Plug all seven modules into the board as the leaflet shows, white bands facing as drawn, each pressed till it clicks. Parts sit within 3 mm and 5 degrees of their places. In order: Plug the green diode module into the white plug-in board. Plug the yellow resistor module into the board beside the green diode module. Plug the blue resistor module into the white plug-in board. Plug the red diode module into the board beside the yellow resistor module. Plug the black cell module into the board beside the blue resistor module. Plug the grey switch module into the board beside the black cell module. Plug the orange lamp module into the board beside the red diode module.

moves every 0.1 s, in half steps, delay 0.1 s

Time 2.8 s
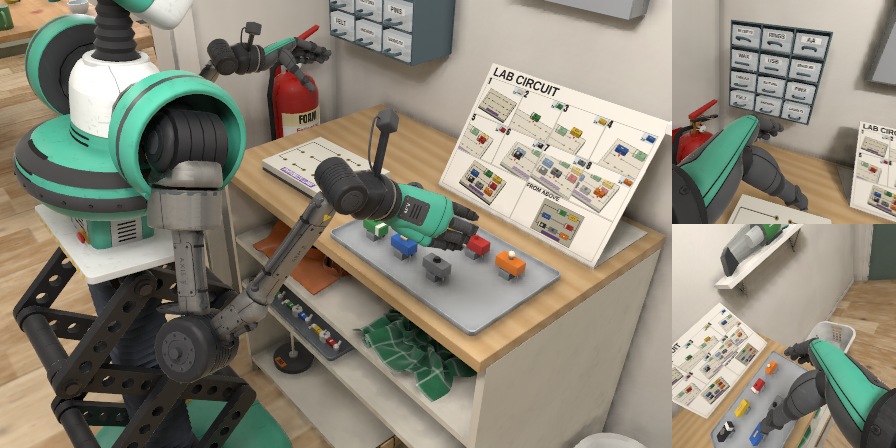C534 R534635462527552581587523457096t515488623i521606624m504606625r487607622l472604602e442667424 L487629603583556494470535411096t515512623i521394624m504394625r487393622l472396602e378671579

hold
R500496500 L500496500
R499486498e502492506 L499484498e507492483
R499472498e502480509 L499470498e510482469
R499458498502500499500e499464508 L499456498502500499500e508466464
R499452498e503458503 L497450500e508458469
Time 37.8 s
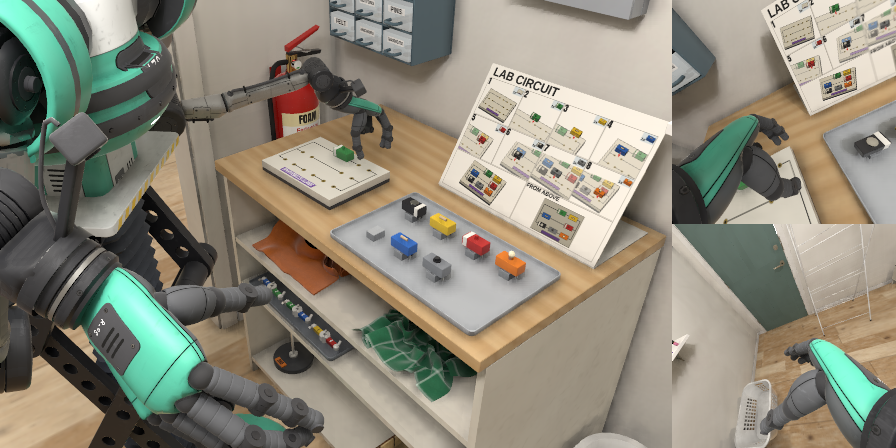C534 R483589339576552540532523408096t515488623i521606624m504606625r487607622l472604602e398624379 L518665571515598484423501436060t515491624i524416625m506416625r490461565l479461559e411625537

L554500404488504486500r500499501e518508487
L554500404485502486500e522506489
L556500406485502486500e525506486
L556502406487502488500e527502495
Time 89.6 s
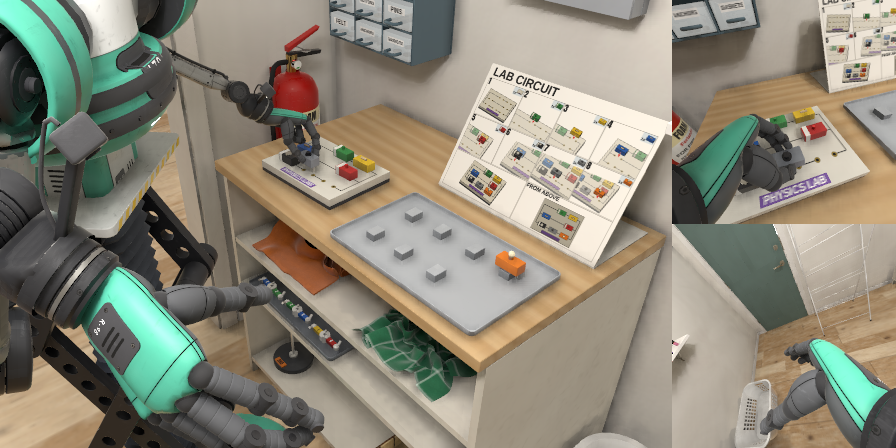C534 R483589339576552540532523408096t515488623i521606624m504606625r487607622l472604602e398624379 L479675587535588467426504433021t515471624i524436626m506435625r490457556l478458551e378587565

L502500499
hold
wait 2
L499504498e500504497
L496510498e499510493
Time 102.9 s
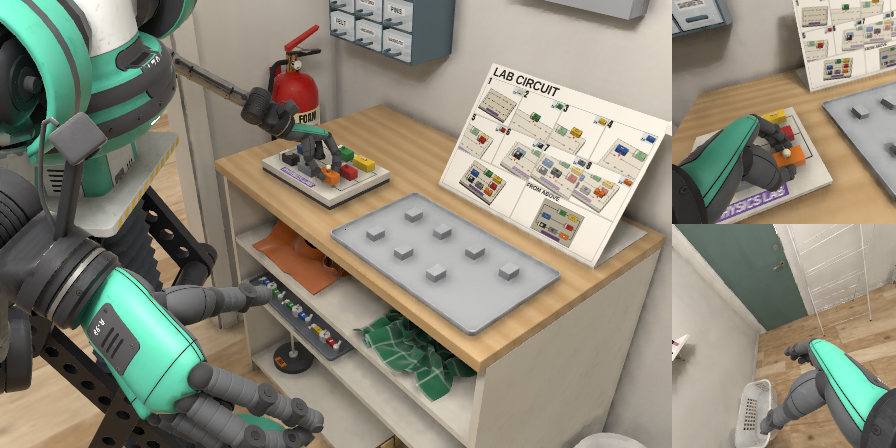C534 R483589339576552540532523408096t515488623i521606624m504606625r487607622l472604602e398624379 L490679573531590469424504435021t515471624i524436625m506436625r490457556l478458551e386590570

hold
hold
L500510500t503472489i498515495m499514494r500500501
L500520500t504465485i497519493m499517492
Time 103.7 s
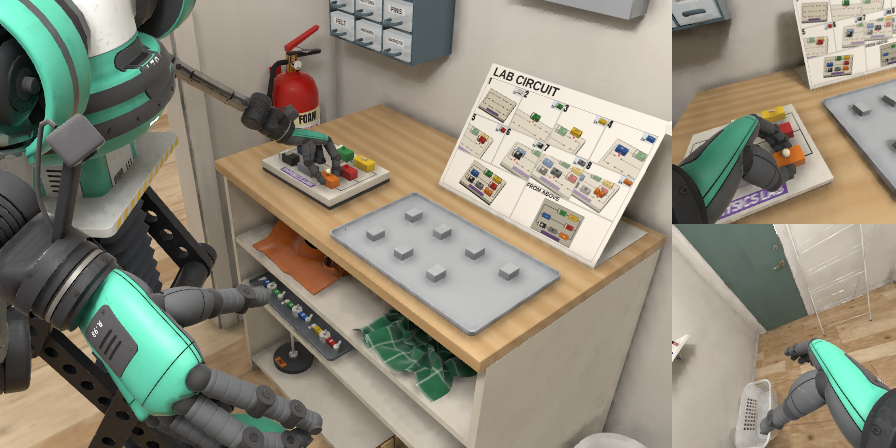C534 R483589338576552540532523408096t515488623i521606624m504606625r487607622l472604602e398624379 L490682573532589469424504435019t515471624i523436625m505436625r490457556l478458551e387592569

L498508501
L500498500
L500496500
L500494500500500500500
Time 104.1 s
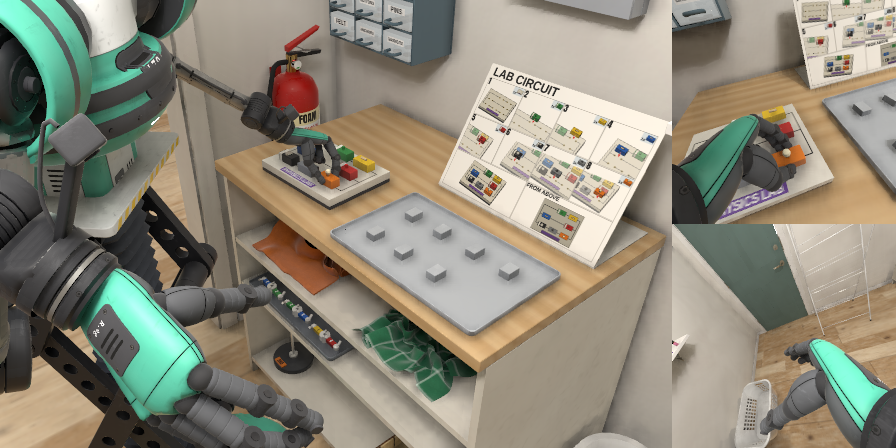C534 R483589339576552540532523408096t515488623i521606624m504606625r487607622l472604602e398624379 L490681573531590469424503435020t515471624i523436625m507436625r490457556l478458551e387592569

hold
L500494500
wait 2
L500496500t502481494i499510497m499509496
Lt500499500i500499500m500500501
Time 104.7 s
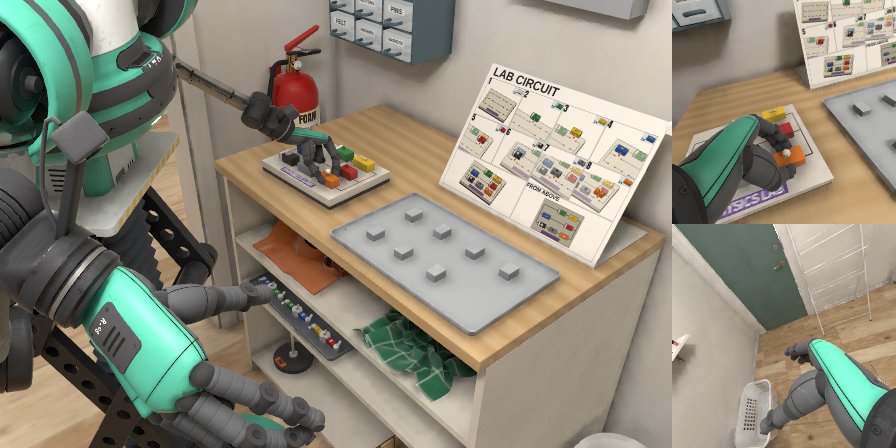C534 R483588339576552540532523408096t515488623i521606624m504606625r487607622l472604602e398624379 L490681573531590469424504435020t515471624i523436625m506436625r490457556l478458551e386592569

L499478498t500501500m500499500
L496456498t500501500i500498500m500498500
L493434501t500501500i500498500m500498499
L484428506t500504500i500496500m500497500r500501501l500501501e470450508
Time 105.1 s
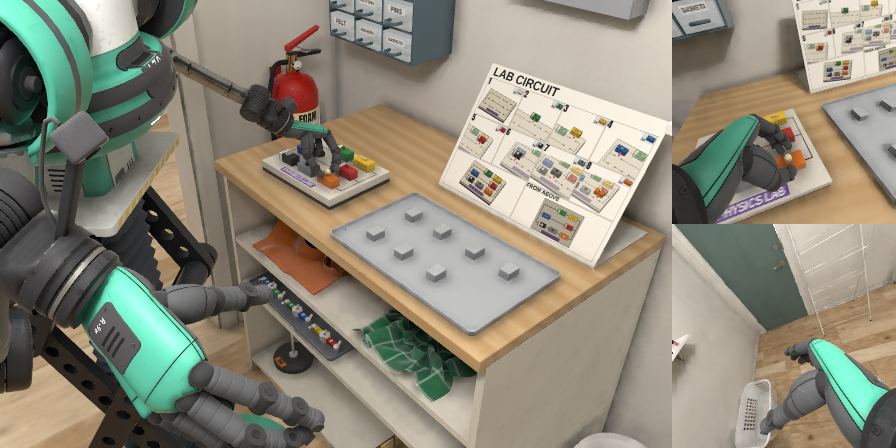C534 R483589339576552540532523408096t515488623i521606624m504606625r487607622l472604602e398624379 L490676573532590469424504435024t515473624i523434626m506434626r490457556l478458551e385589570

L472434517t500508500i500492500m500491500r500500503l500500503e449476475
L457444527t500512500i500487500m500487500r500501504l500501504e436504445
L447452536t500514500i500485500m500485500r500501503l501502506e432516429
L433462548r500503504e438516427
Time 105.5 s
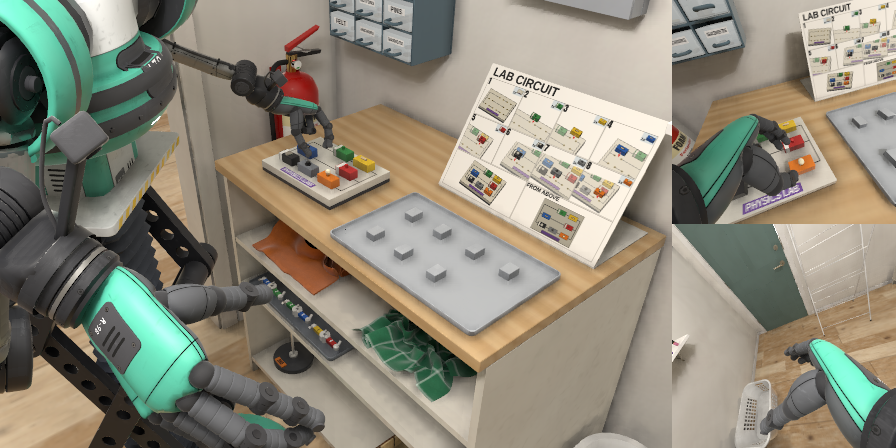C534 R483588339576552540532523408096t515488623i521606624m504606625r487607622l472604602e398624379 L484663577531590469425504434045t514483624i523423626m506422626r490458560l478459554e376584566

L421468562r500502504l500500502e447514427
L413470568m500499500r500502503l500500502e455508433
L412472569r500500502e467514438
L412474569r500500502l501501502e480530438
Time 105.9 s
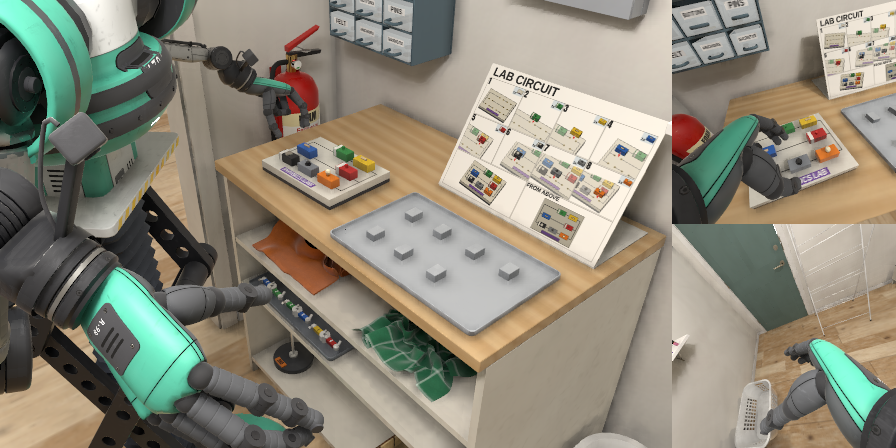C534 R483589339576552540532523408096t515488623i521606624m504606625r487607622l472604602e398624379 L465656591531590469425504434060t514491624i523415626m506415626r490461564l478460559e363587549

L413474568502502499500e495544440
L420474560e506544452
L431478552r500499501e512538468
L446484542e514532482
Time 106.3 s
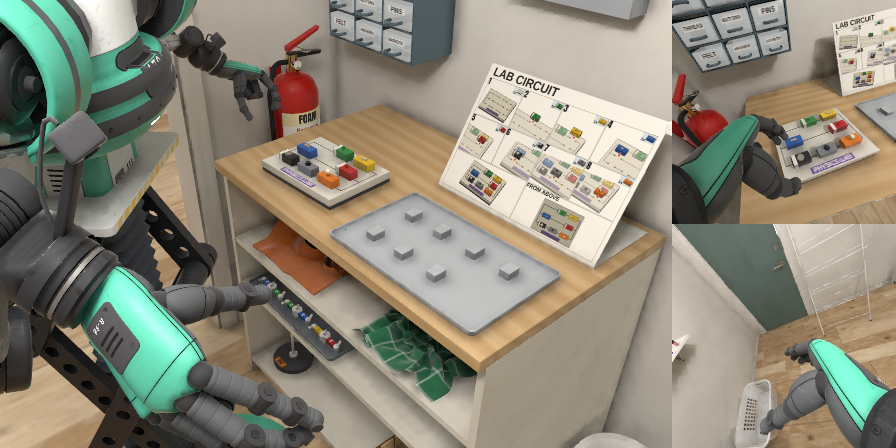C534 R483588339576552540532523408096t515488623i521606624m504606625r487607622l472604602e398624379 L449651603532589469424505435060t514491624i523415626m506415626r490460566l479461560e363595539

L461488532e513526491
L478494517e509514495
Le504506499
hold
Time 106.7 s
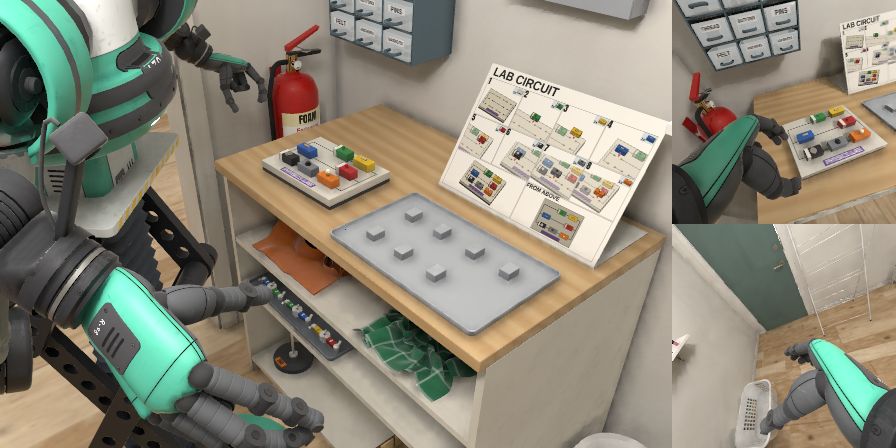C534 R483588339576552540532523408096t515488623i521606624m504606625r487607622l472604602e398624379 L444649607532589469424504435060t514491624i523415626m506415626r490460566l479461560e365599537

hold
hold
hold
hold
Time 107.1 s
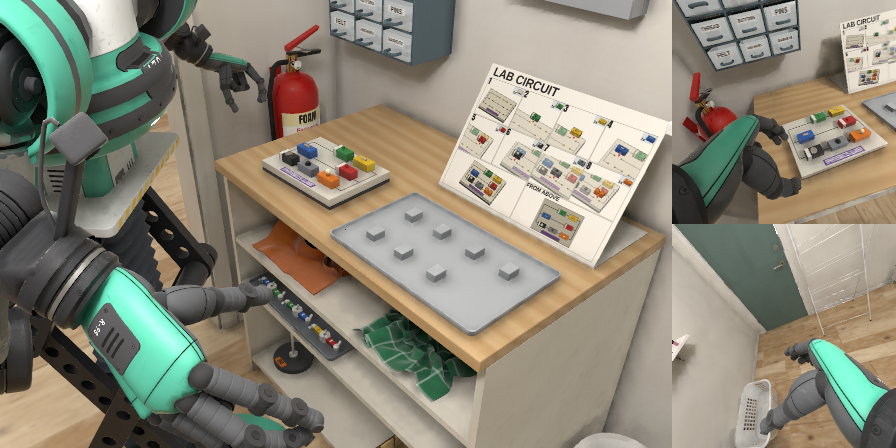C534 R483589339576552540532523408096t515488623i521606624m504606625r487607622l472604602e398624379 L444649607532590469424504435060t514491624i523415626m506415626r490460566l479461560e365599537

hold
hold
hold
hold
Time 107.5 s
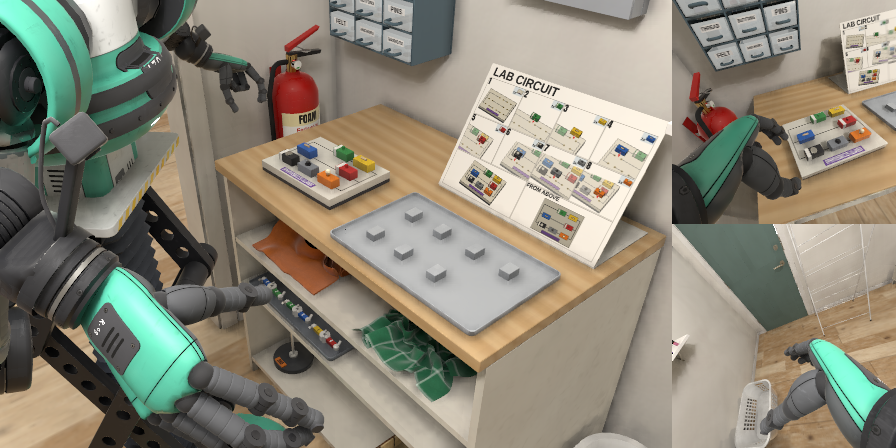C534 R483589339576552540532523408096t515488623i521606624m504606625r487607622l472604602e398624379 L444649607532590469424504435060t514491624i523415626m506415626r490460566l479461560e365599537

done
